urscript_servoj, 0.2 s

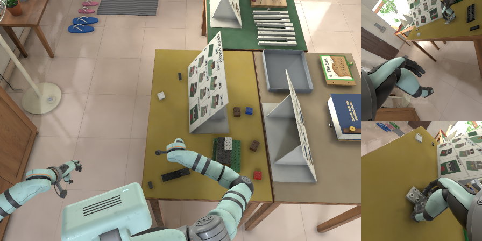R joints 41 47 -40 109 57 -106 116, 527 -228 778, -1 10 -99, 87 -48 -5, 17, tips 14 17 91, 14 58 91, 6 37 59. L joints 52 80 -41 132 86 -69 52, 447 202 917, 0 0 -100, -82 57 0, 39, tips 12 -13 104, 18 -65 105, 3 -65 105. Torso joints 197. Base. Camera -40 -119 2014, 50 -11 -86, -22 -98 0
servoj([0.7209, 0.8289, -0.6938, 1.9023, 0.9928, -1.8574, 2.0248]) # right
rq_move(200) # right
set_thumb([0.014, 0.017, 0.091]) # right
set_index([0.014, 0.058, 0.091]) # right
set_middle([0.006, 0.037, 0.059]) # right
servoj([0.9112, 1.3944, -0.7110, 2.2992, 1.5023, -1.2105, 0.9020]) # left
rq_move(133) # left
set_thumb([0.012, -0.013, 0.104]) # left
set_index([0.018, -0.065, 0.105]) # left
set_middle([0.003, -0.065, 0.105]) # left
set_torso([0.197])
set_base([0.000, 0.000, 0.0000])

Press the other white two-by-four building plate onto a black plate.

servoj([0.7204, 0.8300, -0.6932, 1.9019, 0.9955, -1.8573, 2.0238]) # right
rq_move(206) # right
set_thumb([0.014, 0.018, 0.090]) # right
set_index([0.015, 0.056, 0.091]) # right
set_middle([0.006, 0.037, 0.058]) # right
rq_move(131) # left
set_thumb([0.013, -0.013, 0.104]) # left
set_middle([0.003, -0.066, 0.105]) # left
set_base([0.000, 0.000, -0.0001])
